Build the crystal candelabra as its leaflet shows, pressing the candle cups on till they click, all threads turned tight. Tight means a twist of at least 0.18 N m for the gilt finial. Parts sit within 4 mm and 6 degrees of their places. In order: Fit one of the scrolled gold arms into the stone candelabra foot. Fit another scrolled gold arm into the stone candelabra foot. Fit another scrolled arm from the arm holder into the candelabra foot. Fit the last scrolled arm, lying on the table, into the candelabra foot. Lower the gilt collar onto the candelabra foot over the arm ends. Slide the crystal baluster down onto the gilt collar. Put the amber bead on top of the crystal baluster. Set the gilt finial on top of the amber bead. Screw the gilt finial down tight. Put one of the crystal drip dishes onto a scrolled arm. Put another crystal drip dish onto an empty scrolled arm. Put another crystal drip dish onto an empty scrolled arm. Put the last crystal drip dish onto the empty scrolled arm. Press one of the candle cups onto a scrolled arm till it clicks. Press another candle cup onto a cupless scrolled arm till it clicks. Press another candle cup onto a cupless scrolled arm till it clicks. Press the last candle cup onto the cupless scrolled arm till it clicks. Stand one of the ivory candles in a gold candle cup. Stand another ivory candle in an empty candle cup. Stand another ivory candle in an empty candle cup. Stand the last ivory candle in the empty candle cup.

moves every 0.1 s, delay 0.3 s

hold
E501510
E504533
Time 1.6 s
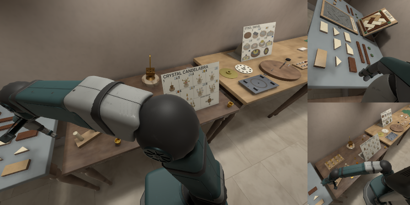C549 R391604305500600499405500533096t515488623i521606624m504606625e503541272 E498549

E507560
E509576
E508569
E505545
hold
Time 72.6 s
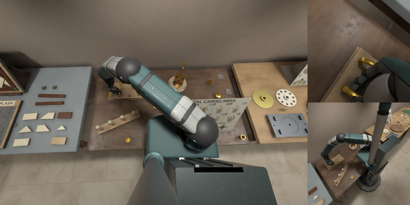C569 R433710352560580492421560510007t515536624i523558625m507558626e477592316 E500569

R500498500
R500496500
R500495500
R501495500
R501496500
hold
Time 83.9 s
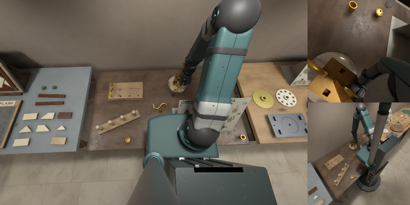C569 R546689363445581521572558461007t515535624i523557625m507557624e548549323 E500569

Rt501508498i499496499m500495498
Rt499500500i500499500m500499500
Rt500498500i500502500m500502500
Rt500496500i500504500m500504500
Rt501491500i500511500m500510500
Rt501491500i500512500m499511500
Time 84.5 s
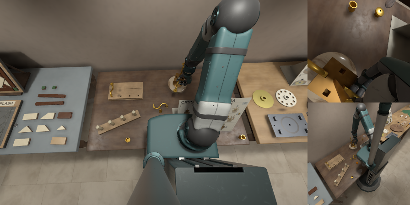C569 R546689363445581521572558461009t514533624i523558625m507558625e548549323 E500569

Rt500494500i500508500m499508500
Rt500498500i501506500m500503500
Ri501506501
hold
Ri501506501
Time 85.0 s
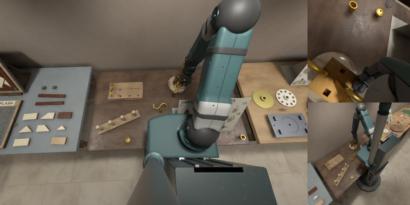C569 R546689363445581521572558462028t515524624i523566624m506570625e548549323 E500569

Ri501507502
R502496499
R504487498500501500500i501508502
R502481496i501506501
R498478492500499500500i500499499
R489478489500494500500i499496499
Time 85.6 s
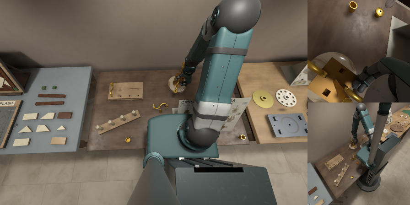C569 R546688363445581521572558462030t515524624i524569625m507570625e548549322 E500569

R476479486500486500500
R466483487500478501500i500497500
R462486490500472501500
R462490494500469501500i500499500
R464495496500467501500
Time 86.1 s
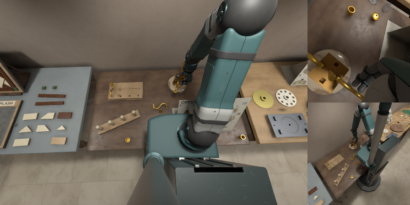C569 R541677359443581516575559468031t515524624i524571625m507570625e545540313 E500569

R464498498500467501500
R463500500500468501500
R463502501500468501500
R463505501501468501500
R462506502501468501500
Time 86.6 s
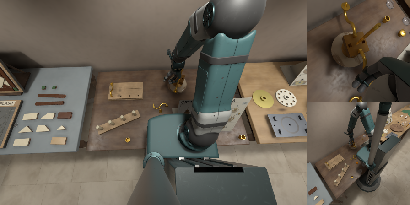C569 R523673354441580486579560509030t515524624i524569625m507570625e536538309 E500569

R462507502501468501500
R462509501500468501500
R461510501500468501500
R461510501501468501500
R461511501501468502500
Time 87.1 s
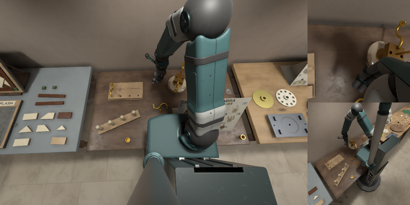C569 R501675353460579453556562556030t515524624i524569625m507570625e525543313 E500569

R460511500501468501500
R460511500500468501500
R460512499500468501500
R459512499501468501500
R459512498501468501500
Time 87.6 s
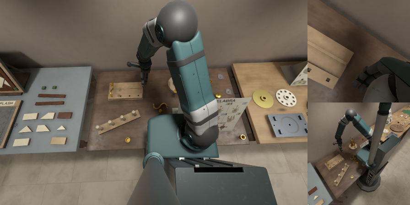C569 R483680353489578439518562576030t515524624i524569625m507570625e511551317 E500569

R458511498501468501500
R459511498501468501500
R459511497501468501500
R458511496501468501500
R458510496500468501500
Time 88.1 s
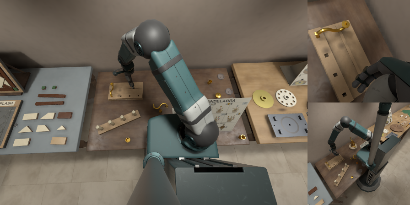C569 R460687353528578445465562570030t515524624i524569625m507570625e496562318 E500569

R457510496500468501500
R455511496501469501500
R454511496501472501500
R455511497501478501500
R462510497500485501500
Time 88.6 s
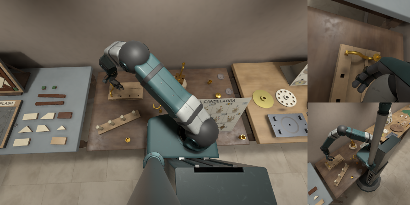C569 R438693352554579470431561538030t515524624i524569625m507570625e483577316 E500569

R473509498500492501500
R485506500500496501500
hold
R499500500
hold
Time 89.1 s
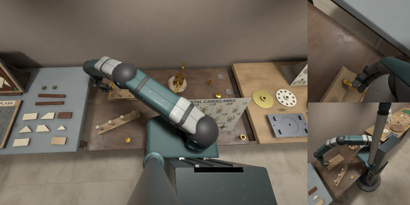C569 R417698352560580491421561511030t515524624i524569625m507570625e473597312 E500569

hold
R500507500
R500515500
R501520500
R501520501500500500500
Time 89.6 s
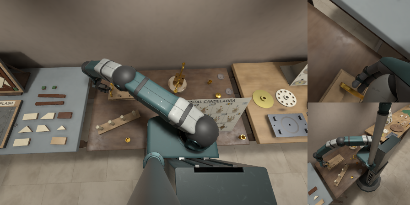C569 R415699352560580492421560510030t515524624i524569625m507570625e472599312 E500569

R501516500
R500511500
R499505500
R500502500
hold
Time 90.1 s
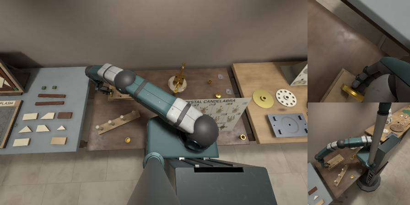C569 R415709352560580492421560510030t515524624i524569625m507570625e472607312 E500569

hold
R501501500t500504500i500495500m500495500
R501502500
Rt500504500i500495500
Rt500504500i500495500m500495500
Rt500504500i500495500m500495500
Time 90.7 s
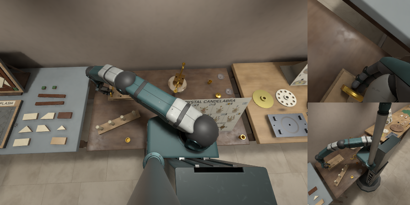C569 R415710352560580492421560510026t515526624i524567625m507568625e472608313 E500569

Rt500504500i500495500m500495500
Rt500504500i500495500m500495500
Rt500504500i500495500m500495500
Rt500504500i500494500m500495500
Rt500503499i500498499m499499499
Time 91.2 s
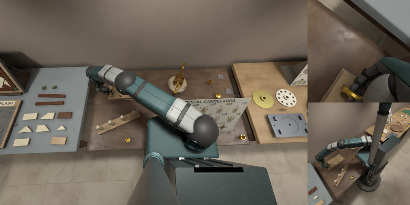C569 R415710352560580492421560510013t515532624i524560626m507560625e472608313 E500569

Rt501511497i499496498m499497498
Rt502518493i498493496m499494496
Rt502518493i498491496m500492496
Rt502517494i498490496m500491496
hold
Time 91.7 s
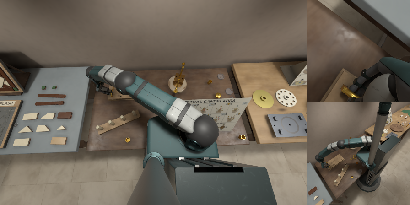C569 R415710352560580492421560510009t515534624i524557626m506558625e472608313 E500569

Rm499491496
R500498500
R500497500
R500495500
R501494500
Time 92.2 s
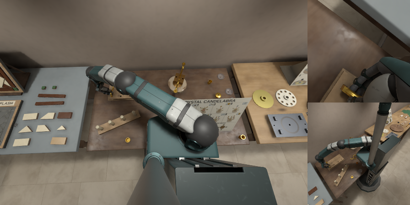C569 R415710352560580492421560510007t515535624i524557625m507557625e472608312 E500569

hold
R500498500
hold
hold
R501497500
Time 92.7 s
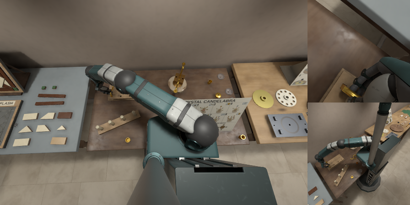C569 R415708352560580492421560510007t515535624i524557625m507557625e472607313 E500569

R501496501
R500495501
R500494501
R502489500500501500500
R506485500
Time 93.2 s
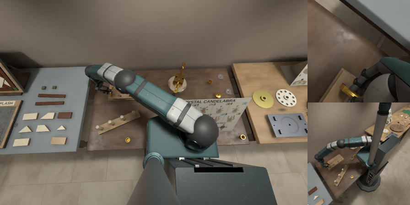C569 R415707352560580492421560510007t515535624i524557625m507558625e472606313 E500569

R517486500500502500500
R529490500500504500500
R542490499500508500500
R551488499500510500500
R555486498500513500500
